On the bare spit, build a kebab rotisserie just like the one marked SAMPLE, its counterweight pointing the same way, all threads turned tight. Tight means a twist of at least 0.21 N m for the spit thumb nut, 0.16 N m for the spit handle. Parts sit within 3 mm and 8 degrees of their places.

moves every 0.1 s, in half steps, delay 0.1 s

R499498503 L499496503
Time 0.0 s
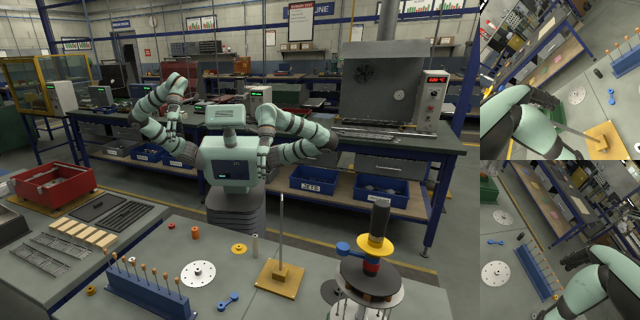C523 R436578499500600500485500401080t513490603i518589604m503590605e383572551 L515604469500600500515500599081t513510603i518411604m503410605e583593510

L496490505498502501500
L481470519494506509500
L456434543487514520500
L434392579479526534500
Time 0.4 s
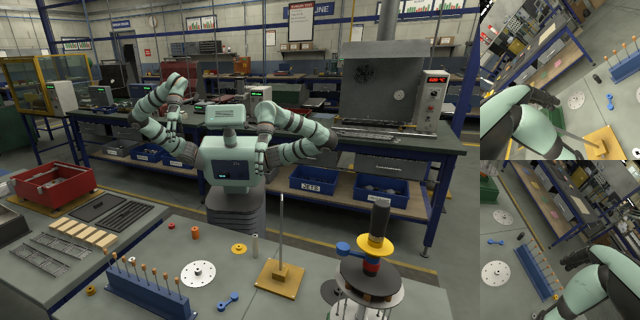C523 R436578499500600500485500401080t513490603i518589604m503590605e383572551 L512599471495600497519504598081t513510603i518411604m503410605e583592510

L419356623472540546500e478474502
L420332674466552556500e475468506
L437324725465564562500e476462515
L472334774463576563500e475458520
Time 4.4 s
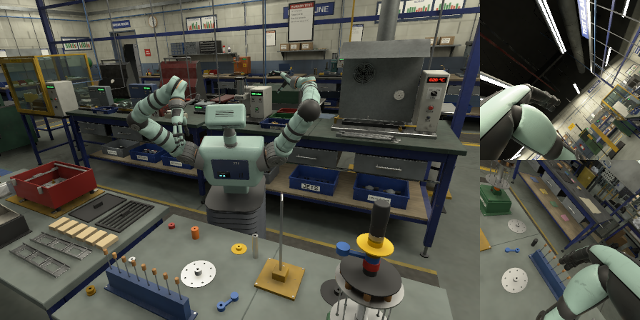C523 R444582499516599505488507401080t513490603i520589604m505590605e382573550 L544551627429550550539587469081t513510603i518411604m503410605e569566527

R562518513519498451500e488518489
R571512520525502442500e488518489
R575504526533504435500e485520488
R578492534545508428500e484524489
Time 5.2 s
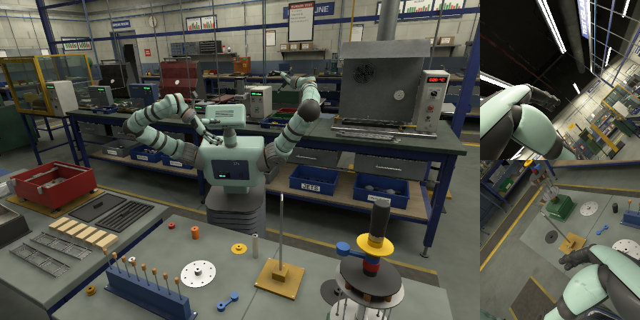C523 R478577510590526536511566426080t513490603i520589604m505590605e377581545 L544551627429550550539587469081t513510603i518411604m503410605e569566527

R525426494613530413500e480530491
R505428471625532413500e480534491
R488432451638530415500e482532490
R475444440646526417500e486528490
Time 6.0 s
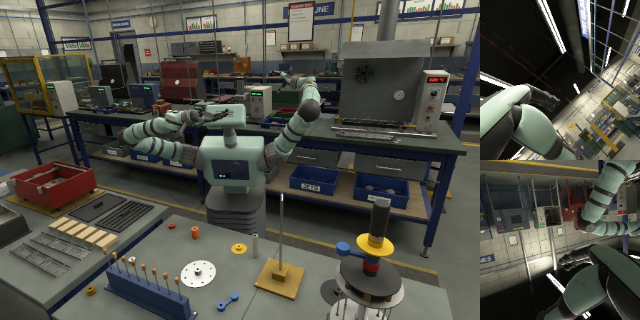C523 R473555487542456421590511542080t513490603i520589604m505590605e371592542 L544551627429550550539587469081t513510603i518411604m503410605e569566527

R459580453642520429500
R463598471635524433500
R469608491627528440500e491518496
R470610509618532448500e494518494
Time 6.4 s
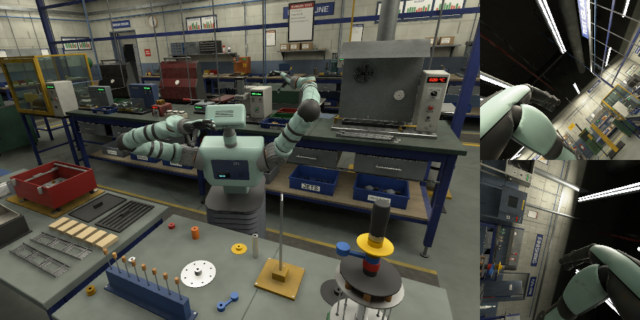C523 R464577477525537410578437496080t513490603i520589604m505590605e369597540 L544551627429550550539587469081t513510603i518411604m503410605e569566527

R473606524607536457500e493514497
R473600536597538466500e495514496
R472588543585538473500e497514495
R475578546576536481500e497512495
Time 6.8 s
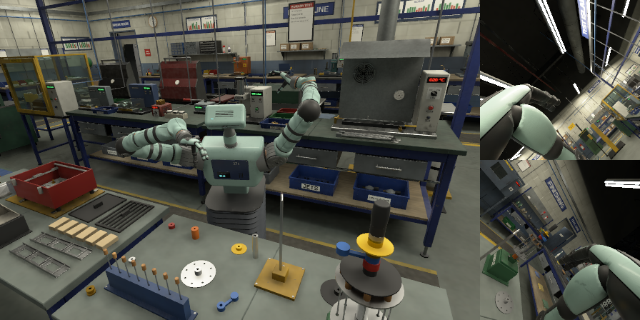C523 R458602484526584453547447430080t513490603i520589604m505590605e367600540 L544551627429550550539587469081t513510603i518411604m503410605e569566527

R476566548565534488500e497512495
R476552545554530492500e500510496
R479542539545526496500e500508496
R483530534535522500500e501502497
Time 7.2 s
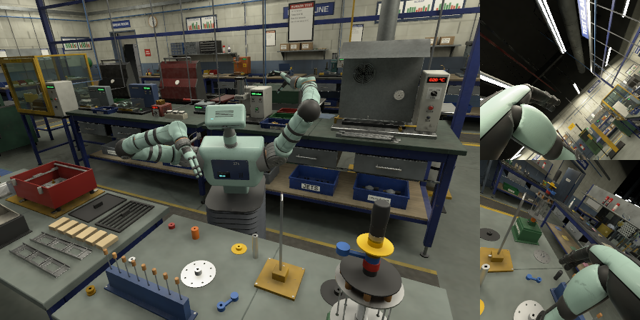C523 R452617495528595489522482404080t513490603i520589604m505590605e366603540 L544551627429550550539587469081t513510603i518411604m503410605e569566527

R485522528524516501500e502502499
R489514521517512501500e501504497
R494506513510506501500e500506496
hold
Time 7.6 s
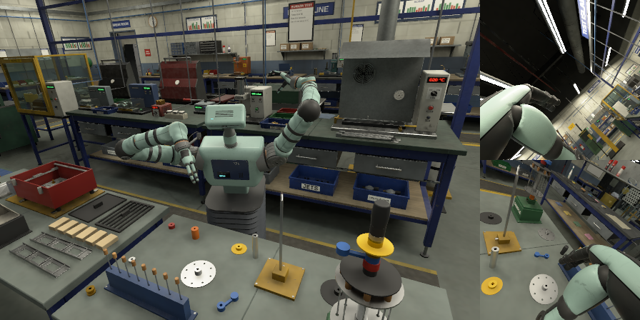C523 R449622500528596502511499401080t513490603i520589604m505590605e366604540 L544551627429550550539587469081t513510603i518411604m503410605e569566527

R499498503501500502500
R501498502
hold
hold
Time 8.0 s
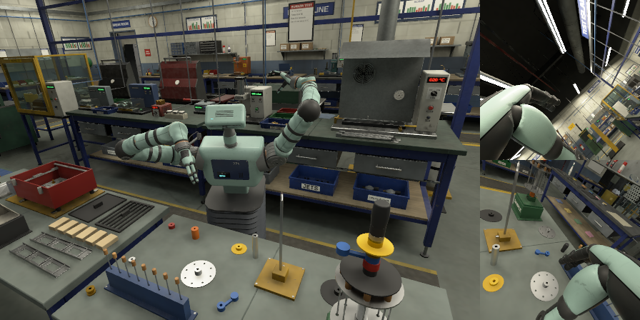C523 R449622500527596503511500401080t513490603i520589604m505590605e366604539 L544551627429550550539587469081t513510603i518411604m503410605e569566527

hold
R499496503
R500494504
R500494504
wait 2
R495518503500492500500t500504501i500492501m500495500
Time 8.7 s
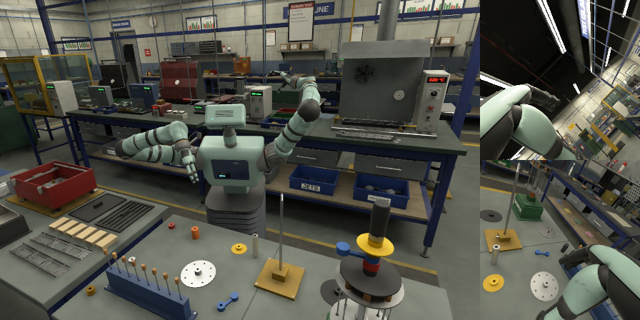C523 R449622501527596503511500401080t513490603i520589604m505590605e366604539 L544551627429550550539587469081t513510603i518411604m503410605e569566527

R489542502500482500500t500510501i500487501m500489500
R484566501499472498500t500512501i500487500m500488500
R479580501499466498500t500513500i500489500m500488500
R478586502500464500500t500511500i500495500m500488500
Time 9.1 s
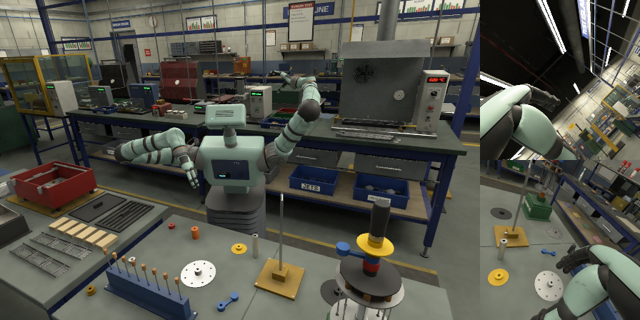C523 R448631501527596506523500403067t513499605i520576605m505580605e362612541 L545551627429550550539587469081t513510603i518411604m503410605e569566527

R480588503500462500500t500505500i500495500m500495500
R482588502500462500500t500505500m500495500
R479588501500464500500t500509499i500495500m500496499
R479588501500464500500t500501500i500499500m500498500e493574516
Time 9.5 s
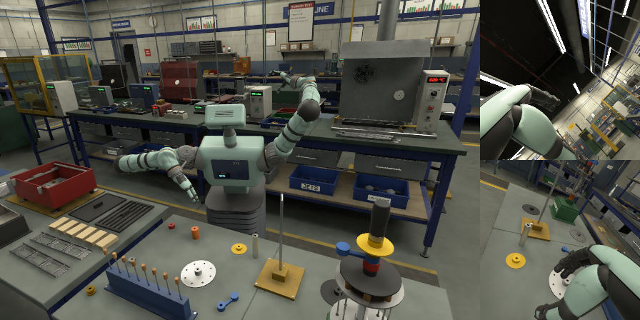C523 R443651501524596514550500413049t513508605i520569605m505570605e356627547 L544551627429550550539587469081t513510603i518411604m503410605e569566527

R480588503500462500500t500506500i500496500m500496500
R480588503500462500500t500498500i500501500m500501500
R482584502498464501500m500501500
R485570502498470501500
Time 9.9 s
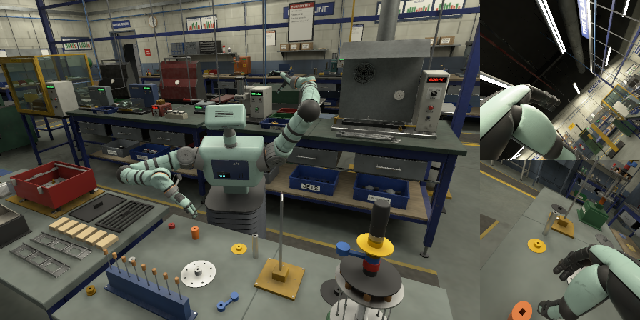C523 R438671501520596520572499431040t513513604i520566605m505566605e355642551 L544551627429550550539587469081t513510603i518411604m503410605e569566527

R489550502499478503500
R495526503499488503500
R499506503500496500500
hold
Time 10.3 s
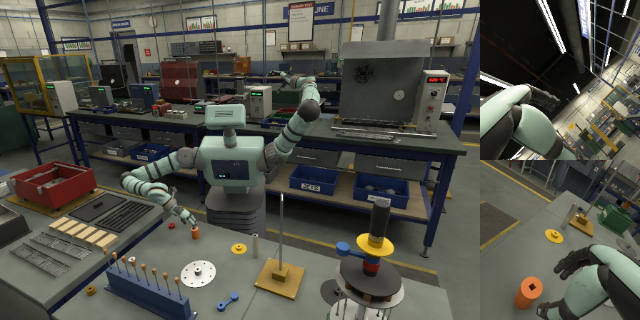C523 R435683501516596523583500444044t513511604i520568605m505568605e356650552 L544551627429550550539587469081t513510603i518411604m503410605e569566528

hold
R510514508499494503500
R519532516499486503500
R522538520500484500500
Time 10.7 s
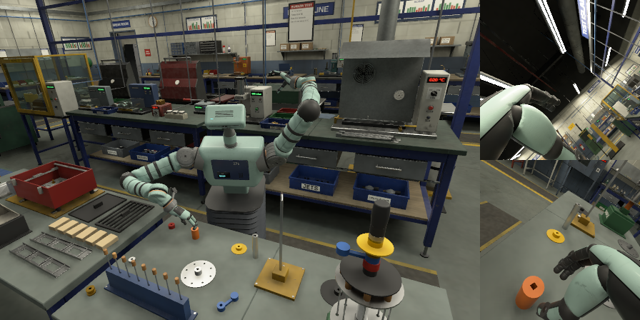C523 R436685502515596523584500446044t513511604i520568605m505568605e356651552 L544551627429550550539587469081t513510603i518411604m503410605e569566527

R519538519500486500500t500503500i500497500m500497500
R513532513498490501500t500505500i500495500m500495500
R505526509i500495500
R502514503t500504500i500495500m500495500
